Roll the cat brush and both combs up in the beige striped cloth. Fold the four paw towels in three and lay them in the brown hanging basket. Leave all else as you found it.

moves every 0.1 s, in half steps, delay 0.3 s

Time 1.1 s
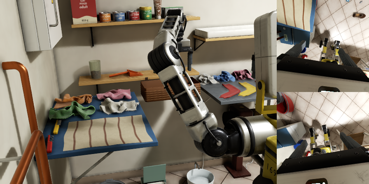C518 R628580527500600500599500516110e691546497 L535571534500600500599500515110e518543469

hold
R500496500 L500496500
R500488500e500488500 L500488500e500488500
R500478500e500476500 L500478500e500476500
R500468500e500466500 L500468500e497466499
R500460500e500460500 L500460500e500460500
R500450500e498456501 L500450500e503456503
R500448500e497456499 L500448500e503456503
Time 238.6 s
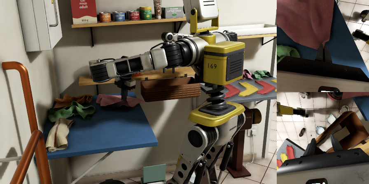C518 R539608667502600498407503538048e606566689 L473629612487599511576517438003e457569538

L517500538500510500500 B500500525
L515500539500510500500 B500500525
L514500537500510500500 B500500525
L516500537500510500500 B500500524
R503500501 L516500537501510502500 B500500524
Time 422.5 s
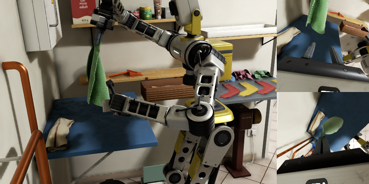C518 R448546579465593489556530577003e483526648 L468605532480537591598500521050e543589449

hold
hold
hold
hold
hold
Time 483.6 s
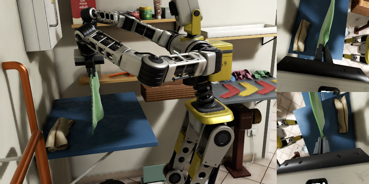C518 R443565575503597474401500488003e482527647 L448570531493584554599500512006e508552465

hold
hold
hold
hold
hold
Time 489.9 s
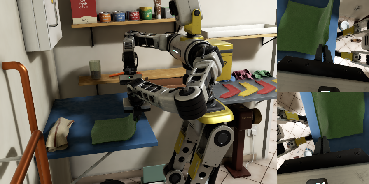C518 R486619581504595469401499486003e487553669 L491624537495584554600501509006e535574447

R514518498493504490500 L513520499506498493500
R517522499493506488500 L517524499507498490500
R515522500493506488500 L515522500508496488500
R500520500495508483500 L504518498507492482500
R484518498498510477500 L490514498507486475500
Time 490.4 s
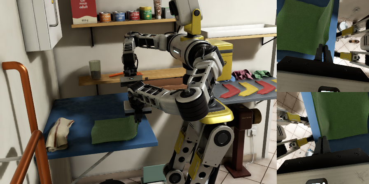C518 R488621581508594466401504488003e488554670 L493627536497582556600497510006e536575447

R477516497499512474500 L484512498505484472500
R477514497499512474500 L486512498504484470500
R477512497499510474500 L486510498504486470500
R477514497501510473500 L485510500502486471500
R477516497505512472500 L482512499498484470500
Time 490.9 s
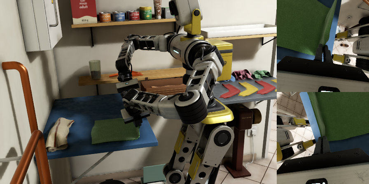C518 R486626580522590462403522496003e488559670 L492631536507579561595476519006e536578448

R475518498508512473500 L481512497495484469500
R474518496508510474500 L481512497493486468500e465502520
R474518496508510474500 L481512497493486468500e465500520
R474520496510512474500 L481510497493486468500
R475520498510512474500 L481510497491486469500
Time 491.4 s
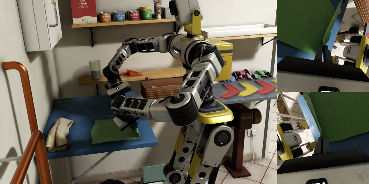C518 R479631580540583462412546507003e485563665 L488634536521575563581451532006e530581452

R477520497513508475500 L481512497488488468500
R477520497516506478500 L479512498484490470500
R477520497516506478500 L479510496484490470500
R479520498514506478500 L479510498485492472500
R487512499510502487500 L488506499490496483500
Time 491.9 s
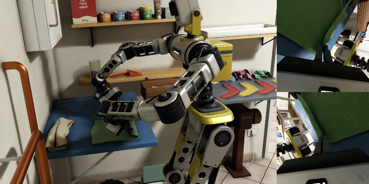C518 R473636579557575466426564520003e480569655 L483638535535572559558433546006e520581458

R496504500 L496502500
hold
hold
hold
hold
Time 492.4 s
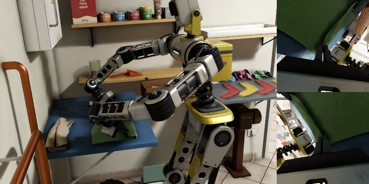C518 R469639578565571471435571528003e476572645 L479639535545571555545429555006e513582466

R500498500500500500507 L500498500500498500504
R502494499500500500516 L501496502500498500513
R502494499 L501494502500500500500
R502494499500502500509 L501492502500500500509
R502494499 L503492501
R500492500500500500500 L502494499
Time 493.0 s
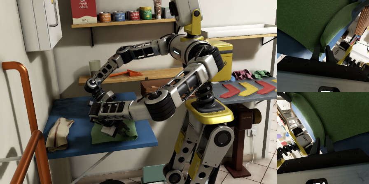C518 R469639578565571471435571528019e476572645 L479639535544571555545429555019e513582465

R490494502 L494496492
R484498507 L487498486
R480498509 L486498482
R478498510 L486498482
R478498510 L486498482
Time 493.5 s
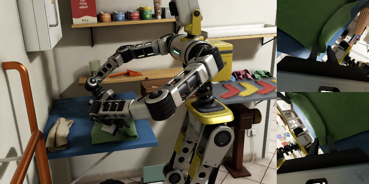C518 R469637578564571471435571529028e476571646 L479637534544571555545429555028e513581465

R480498509 L486498482
R480498509 L486498482
R481496511501500502506 L486496484498500501506
R488478518506504508500 L488486488495500504500
R498458525512506517511 L490474491491500509506e496470491
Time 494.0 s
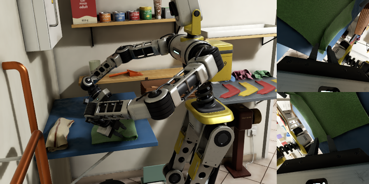C518 R463636581564571471435571529028e476571644 L475637529544571555544429555028e513581465

R504448529513508520500 L493468494489500509500
R504446529512508521506 L491468495488500507506
R504446529512508521500 L490468493488500507500
R504446529513508520506 L490468493489500509507
R504446529513506520500e521434532 L493468494489500509500
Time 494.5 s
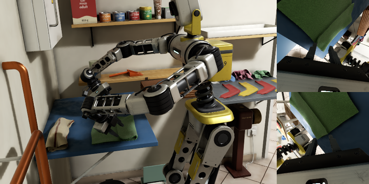C518 R461629586556579474430561536041e477563651 L472632526540576551548435559040e512576464

R502450525513506519500e521404517 L493470494489500509500
R501468517507504512500e516424506 L496482495
R501488506 L499494498
L498500501500500500500
hold
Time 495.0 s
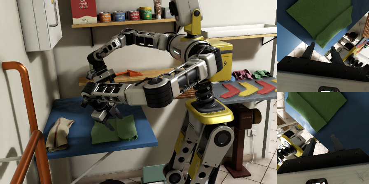C518 R462614594537591480422542547053e483546661 L470623525534584542553446566053e512569462

R500500500
hold
hold
R502500495498500501500
R503498483491496500500
R504496470482494499500e500500500
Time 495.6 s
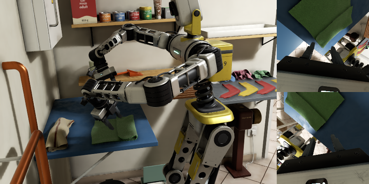C518 R462613595535592481422540548053e483542661 L470622525533585542553447566053e512569462

R507492457474492501500e499498498
R509488446466490502500e500500500
R509484435460490504500e498510501
R507478427455492507500e498510501
R505470421449492509500e497510499
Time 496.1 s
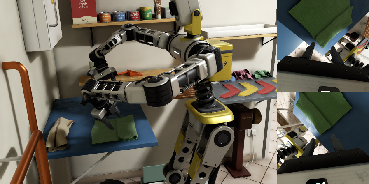C518 R463611585536587466419547535053e483542660 L470622525533585542553447566053e512569462

R500464417446496511500e497510499
R491456414444500516500e497510499
R482450419443506521500e497512499
R471448423445512524500e498514501
R459448433449520529500e497514499
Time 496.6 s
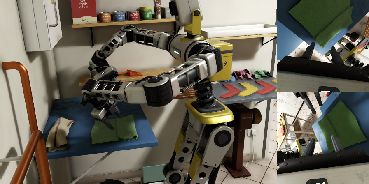C518 R464604566533569435414550509053e483544660 L470622525533585542553447566053e512569462

R449454444456528530500e497514499
R436462458466534532500e497516499
R425474474477540532500e497516499
R422490491490544531500e497516499
R419508510503548527500
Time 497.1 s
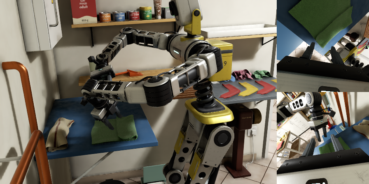C518 R454591548506538408404529506053e482547660 L470622525533585542553447566053e512569462

R420528527518548521500e498510496
R424542540530546513500e497506493
R436558552541544504500e494508492
R451560563546540495500e494506492
R470568570548534485500e494506492
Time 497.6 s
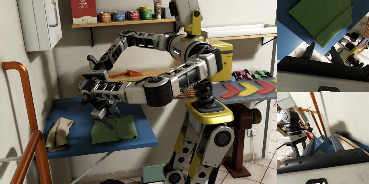C518 R433593549460535416411505545053e481551659 L470623525533585541553447566053e512569462

R485564570549528476500e494498485
R503556566546520471500e493494484
R520548561545514467500e494496485
R531536554539510465500e493494484
R543532547535506460500e494496485
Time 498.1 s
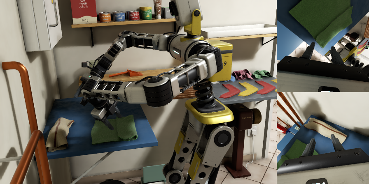C518 R423609567445570454428488568053e480552657 L470623525533585541553447566053e512569462

R548520540529502461500e494494487
R553512531525498463500e494494487
R553506527521494464500e494496487
R548500520519494468500e495498489
R542496516514494472500 L500500500
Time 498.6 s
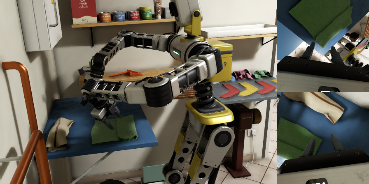C518 R434617580471594484428490568053e478551653 L470622525533585542553447566053e512569462

R538496512509492476500
R530494509507494482500
R522494506505496487500
R512496501
R503500501501498497500
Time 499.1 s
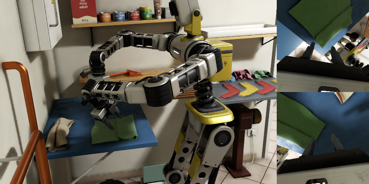C518 R446617584498600496422501563053e477550651 L470622525533585542553447566053e512569462

hold
R500500500
hold
R498502501 L496502500498500501500
R491514495 L476508500489500509500
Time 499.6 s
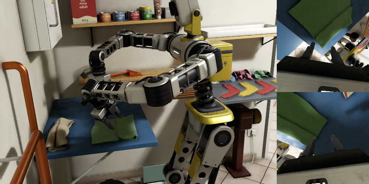C518 R448616585503600498421504561053e477550650 L470622525533585542553447566053e512569462

R484528489 L454516499478498519500
R482534488 L443522499472498521500
R482534488 L443524499472500521500
R482534488 L443520499473500523500
R481534487500502500500 L444520496473498523500
R481534487 L442520497472498521500e472484541
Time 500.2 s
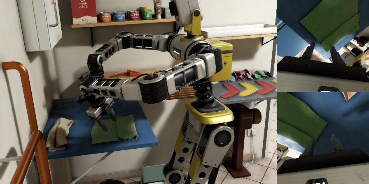C518 R445621583503600498421504561053e475553647 L462626524524593530557462573053e507567467

R484532488 L446518497474500520500
R490520493 L466510497484500514500
hold
hold
hold
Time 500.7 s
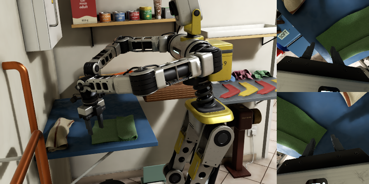C518 R440630580503600498422504562053e474558641 L446631524504600505562493579053e500564477

hold
hold
R500514500 L501514502
R500530500 L501530502
R502538499 L503538501498498501500
R504536498 L503536501
